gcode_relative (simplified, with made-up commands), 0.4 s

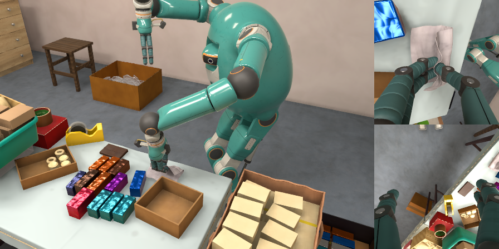R 435 59 1075, 0 0 -100, 0 100 0, 126, tips 0 -75 146, 12 74 147, -12 74 147. L 432 419 784, -18 -26 -95, -51 -80 31, 0, tips 0 6 147, 12 -5 148, -12 -5 147. Camera 553 1302 1524, -19 -82 -53, -97 22 1

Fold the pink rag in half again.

T2 G91 G1 X3.7 Y7.0 Z-22.6 A9.7 B-6.0 C-0.9 S0.0
T2 M100 (thumb) 0.0 5.0 1.2
T2 M100 (index) 0.0 -4.9 1.4
T2 M100 (middle) 0.0 -4.7 0.7
